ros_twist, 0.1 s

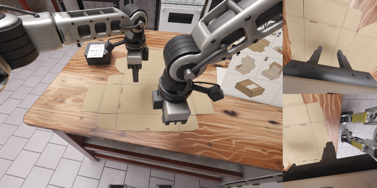R 298 -72 126, -1 -1 -100, -100 -7 1, 0. L 509 21 104, -1 0 -100, 100 -3 -1, 50. Base. Head 0 52. Camera 116 0 471, 62 0 -78, 0 -100 0

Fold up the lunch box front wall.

right_twist: {linear: {x: -0.006, y: 0.008, z: -0.052}, angular: {x: 0.03, y: -0.03, z: -0.12}}
right_gripper: {position: 0.000}
left_twist: {linear: {x: 0.000, y: 0.000, z: 0.000}, angular: {x: 0.00, y: 0.00, z: 0.00}}
left_gripper: {position: 0.050}
cmd_vel: {linear: {x: 0.000, y: 0.000}, angular: {z: 0.00}}
head: {pan: 0.00, tilt: 0.00}
